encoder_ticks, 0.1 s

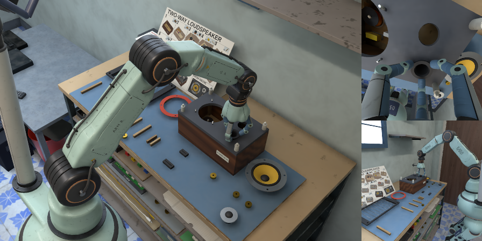R joints 9 34 86 2 53 90, 545 -88 148, 0 1 -100, -18 -98 -1, 41, tips 0 -28 146, 24 14 146, -25 15 146. Torso joints 288. Base. Camera -233 -644 1115, 49 52 -70, 73 -68 0
2153,2430,3026,2069,2655,3074,41,0,-28,146,24,14,146,-25,15,146,288,0,0,2048

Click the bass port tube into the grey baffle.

2152,2432,3030,2069,2647,3074,26,0,-13,140,4,4,137,-6,3,136,288,0,0,2048
